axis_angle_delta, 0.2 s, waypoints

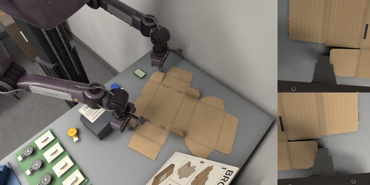R 369 -125 20, 10 0 -99, 4 -100 0, 0. L 356 226 19, 10 0 -99, 4 -100 0, 0. Base. Camera 567 -350 749, -28 46 -84, 87 49 -2

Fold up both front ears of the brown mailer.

right position: 0.0 0.8 1.2; gripper: 0.0
left position: 0.0 -0.7 1.2; gripper: 0.1
base: 0.0 0.0 0.0
